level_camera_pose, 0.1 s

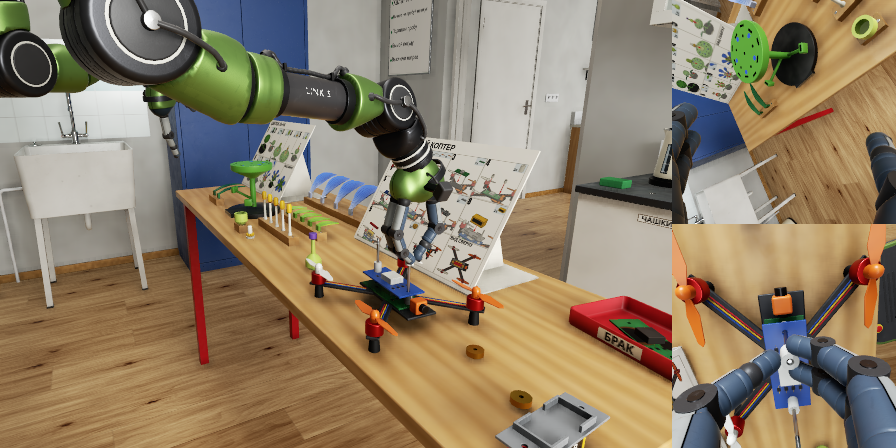R 122 246 691, -4 100 -3, -91 -5 -41, 4, tips 0 -11 145, 12 10 146, -12 10 146. L -389 83 1196, 21 70 68, -21 72 -66, 126, tips 0 75 145, 12 -74 147, -12 -74 147. Base. Camera 1148, 0 27 96, 100 1 0
R530562423496600497409495459004t500500500i500500500m500500500 L403521549521570568479572434126t500500500i500500500m500500500 B500500500

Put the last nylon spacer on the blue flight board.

R530562423496600497409495459000t500504500i500498500m500497499
